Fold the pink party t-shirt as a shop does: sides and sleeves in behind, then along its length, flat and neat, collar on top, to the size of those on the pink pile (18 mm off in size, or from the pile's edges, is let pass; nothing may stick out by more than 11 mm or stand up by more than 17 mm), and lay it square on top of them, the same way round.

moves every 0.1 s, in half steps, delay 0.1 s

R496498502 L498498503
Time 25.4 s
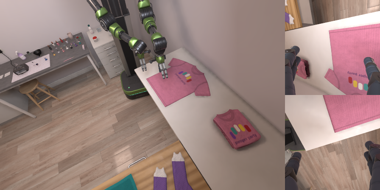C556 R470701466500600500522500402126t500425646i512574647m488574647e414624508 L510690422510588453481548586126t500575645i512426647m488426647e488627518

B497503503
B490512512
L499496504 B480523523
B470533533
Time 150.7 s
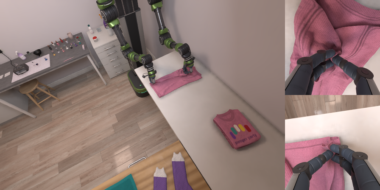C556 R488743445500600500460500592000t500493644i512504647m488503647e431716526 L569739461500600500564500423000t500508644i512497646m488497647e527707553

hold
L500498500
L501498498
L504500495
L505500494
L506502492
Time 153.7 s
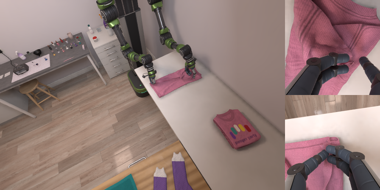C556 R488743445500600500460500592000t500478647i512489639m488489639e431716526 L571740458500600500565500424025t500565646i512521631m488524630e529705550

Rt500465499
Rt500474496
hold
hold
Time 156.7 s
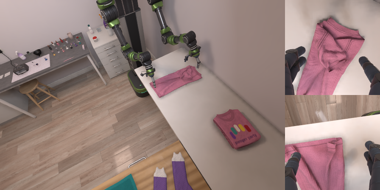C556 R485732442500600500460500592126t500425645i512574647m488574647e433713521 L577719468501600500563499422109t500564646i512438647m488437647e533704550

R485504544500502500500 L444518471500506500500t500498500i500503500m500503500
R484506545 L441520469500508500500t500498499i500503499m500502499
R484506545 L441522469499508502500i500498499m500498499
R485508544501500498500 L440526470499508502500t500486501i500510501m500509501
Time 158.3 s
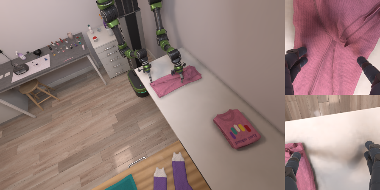C556 R478742464500600500461500592126t500425645i512574647m488574647e420722541 L545742451500600500550500414103t500560646i512441646m488441647e519706548

L499506502
hold
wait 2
R502500497 L499500502
R503500492 L499502502
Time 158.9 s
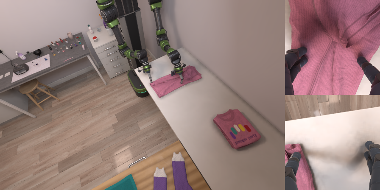C556 R477744465500600500461500592126t500425645i512574647m488574647e419722542 L545744450500600500550500414103t500560646i512441646m488441647e519706549

R507498488 L499504502
R508498483
R510498480 L500504503
R511498476
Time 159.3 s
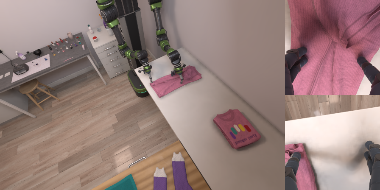C556 R478744463500600500461500592126t500425645i512574647m488574647e421722540 L545745450500600500550500414103t500560646i512441646m488441647e519706549

R511498476 L500504503
R512498474
R512498474 L499504502
R510498473
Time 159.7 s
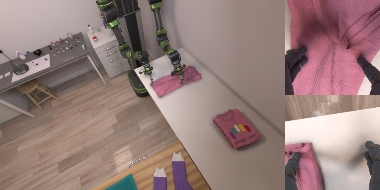C556 R480744458500600500461500592126t500425645i512574647m488574647e423720537 L545746450500600500550500414103t500560646i512441646m488440647e519706549

R510498473
R510498473
R511500476
R508498479
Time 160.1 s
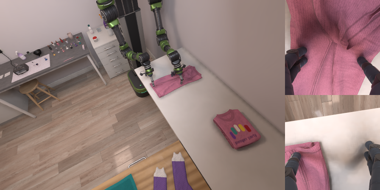C556 R482744453500600500461500592126t500425645i512574647m488574647e426719533 L545746450500600500550500414103t500561646i512441646m488440647e519706549

R506500485
R504498488
R503498492
hold
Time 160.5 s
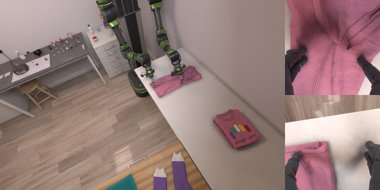C556 R484744450500600500461500592126t500425645i512574647m488574647e427718530 L545746450500600500550500414103t500561646i512441646m488440647e519706549

hold
hold
Lt500505500i500495501m500496500
Lt500515499i500485500m500486499
Lt500518499i500482499m500483499
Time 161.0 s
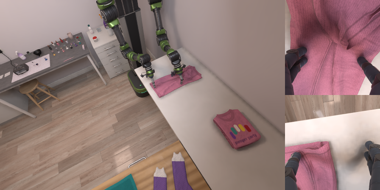C556 R484744449500600500461500592126t500425645i512574647m488574647e428718530 L545746450500600500550500414105t500562646i512440647m488440647e519706549

Lt500515498i500484498m500484498
Lt500509497i500490497m500490498
Lt500500499m500499500
Lt500496502i500500499m500505502
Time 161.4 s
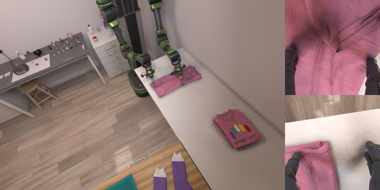C556 R484744449500600500461500592126t500425645i512574647m488574647e428718530 L545746450500600500550500414126t500580644i512421645m488422645e519706549

Lt500495502i500505501m500506502
Lt500496501i500506502
Li500505502m500503501
Lt500499500
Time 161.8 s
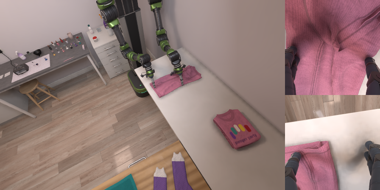C556 R484744449500600500461500592126t500425645i512574647m488574647e428718530 L545746450500600500550500414126t500576645i512423645m488425646e519706549

Li500503501m500502500
Li500503501m500502500
Lm500502500
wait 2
R499488502 L502486501
R500474503 L500472503498500499500m500500501
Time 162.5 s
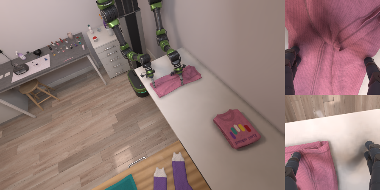C556 R484744449500600500461500592126t500425645i512574647m488574647e428718530 L545746450500600500550500414126t500576645i512426647m488427647e519706549

R500454503497500500500 L500450503m500499500
R499438502 L501434506498498499500i500500499
R497426498496504499500 L504420515497496498500i500499500
R493420492496506499500 L508414526495494496500
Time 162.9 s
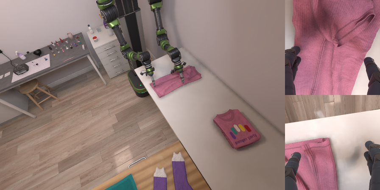C556 R484736449500600499461501592126t500425645i512574647m488574647e429717529 L546738451500600499551499414126t500575645i512427647m488427647e519706548

R490418487495506496500 L511412536495492496500i500499500
R486418485495506496500 L513412542494490498500
R485416484495508496500 L514414545494490498500
R485416484492508497500 L515414546494490498500
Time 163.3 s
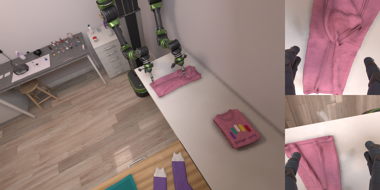C556 R482722447502600496465505593126t500425645i512574647m488574647e432715524 L548722456502600495555495417126t500575645i512426647m488426647e520706549

R486416485492510497500 L514416548492490497500
R486418485491510496500 L514416548492490497500
R485424486491510496500 L514424548492492497500
R487430488492508497500 L514430545492492497500
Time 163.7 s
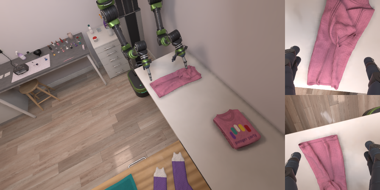C556 R480708443504600491470510595126t500425645i512574647m488574647e435712519 L550708464504599491560490420126t500575645i512426647m488426647e521707550

R490442490495506496500 L511444538494494498500
R490456493497504498500 L508458529497494498500
R494474495497504498500 L505476516
L501488508
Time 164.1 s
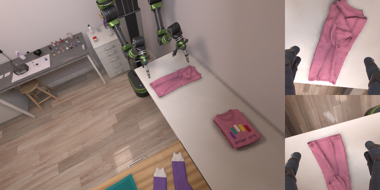C556 R479699442506599488474513596126t500425645i512574647m488574647e437709514 L552699470506599487562486423126t500575645i512426647m488426647e522707550

hold
hold
hold
hold
B500496500
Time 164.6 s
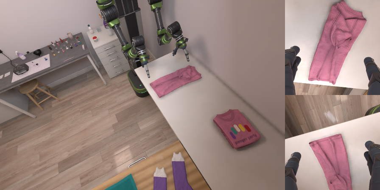C556 R478698441506599487475514596126t500425645i512574647m488574647e437709514 L553698471507599488563486423126t500575645i512426647m488426647e522706550

B500489500
B501481500
B502474500
B502467500
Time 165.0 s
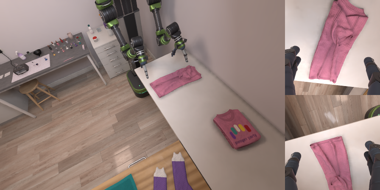C556 R474698439506599487475514596126t500425645i512574647m488574647e433709512 L548698468506599487563486423126t500575645i512426647m488426647e518706548

B502460500
B502453500
B502448500
B502443500
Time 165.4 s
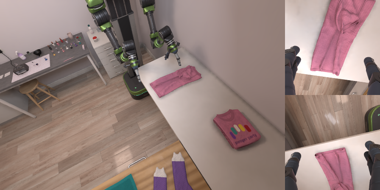C556 R458698430506599487475514596126t500425645i512574647m488574647e419709504 L532698460506599487563486423126t500575645i512426647m488426647e504706540

B503438500
B504434500
B504432500
B503430500
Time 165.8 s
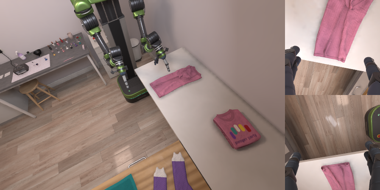C556 R437698420506599487475514596126t500425645i512574647m488574647e396709492 L511698449506599487563486423126t500575645i512426647m488426647e480706528

B503428500
B503427500
R498498503 B503428500
B503429500
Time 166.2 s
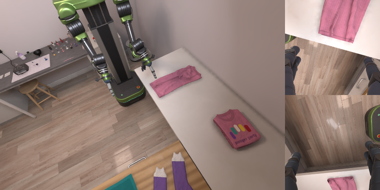C556 R406698403506599487475514596126t500425645i512574647m488574647e368709477 L480698433507599488563486423126t500575645i512426647m488426647e453706514

B504431500
B504434501
B503438501
B502442500
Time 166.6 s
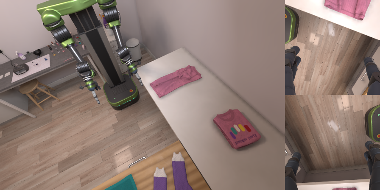C556 R380698389506599487475514596126t500425645i512574647m488574647e342709463 L454698419507599488563486424126t500575645i512426647m488426647e427706500

B502446500
B503452500
B502459500
L503500502499500502500 B502466500
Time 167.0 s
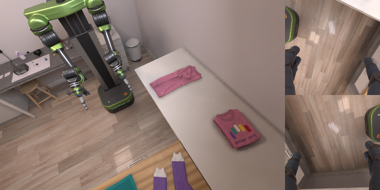C556 R360698379506599487475514596126t500425645i512574647m488574647e321709453 L434698409507599488563486424126t500575645i512426647m488426647e406706489

B501472500
B501480500
B500488500
B500495500
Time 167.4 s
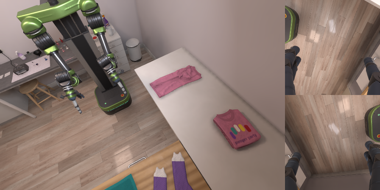C556 R351698374506599487475514596126t500425645i512574647m488574647e310709447 L425698404506599487563486424126t500575645i512426647m488426647e395706483

hold
hold
hold
hold
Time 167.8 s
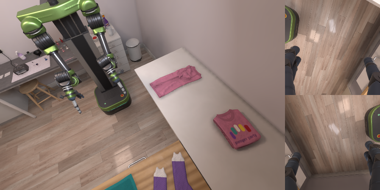C556 R351698374506599487475514596126t500425645i512574647m488574647e309709446 L425698404506599487563486424126t500575645i512426647m488426647e394706483

hold
R499494502 L499494502
R500484503e501484498 L500484503e501484498
R500468503e500468500 L500468503e500468500
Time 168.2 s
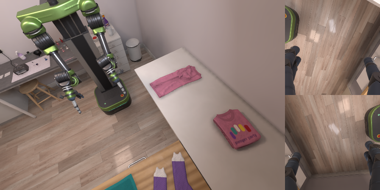C556 R350698374506599487475514596126t500425645i512574647m488574647e309709446 L424698403506599487563486424126t500575645i512426647m488426647e394706483

R499450502e501452498 L499450502e501452498
R498438503e504444495 L498438503e502444494
R499436502e505442494 L498436503e502442494
R499438502e504442495 L499438502e502442494
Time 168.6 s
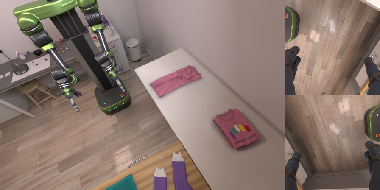C556 R350689374506599487475514596126t500425645i512574647m488574647e309702446 L425689403506599487563486424126t500575645i512426647m488426647e394700482

R499442502e502444497 L500442500e502444497
R499446502e501446498 L499448502e501446498
R499448502e500448500 L499450502e500448500
R499448502e500448500 L499448502e500448500
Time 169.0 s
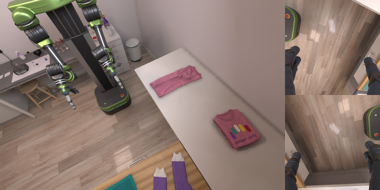C556 R350679374506599487475514596126t500425645i512574647m488574647e310692445 L425680403506599487563486424126t500575645i512426647m488426647e394690482

R499450502e500448500 L499448502e500448500
R499458502e496452505 L500456503e499452504
R500472503e495464506 L500472503e500464507
hold
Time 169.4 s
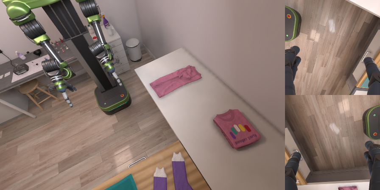C556 R350671374506599487475514596126t500425645i512574647m488574647e309683446 L425671403506599487563486424126t500575645i512426647m488426647e394681482

hold
R499498502 L499498502
hold
hold
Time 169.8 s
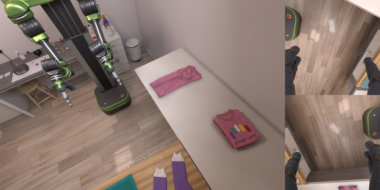C556 R350671374506599487475514596126t500425645i512574647m488574647e309681446 L425671403506599487563486424126t500575645i512426647m488426647e394679483

R496498505t500501501i500499500m500499500 L496498505t500499500i500501500m500501500
R495504516t500510501i500491500m500491500 L489504514t500490500i500509500m500509500
R493512530500498500500t500513500i500489500m500488500 L481512526500502500500t500488500i500512500m500512500
R491522548502498501500i500489499m500490499 L467522540502504501500t500488500i500511500m500511500
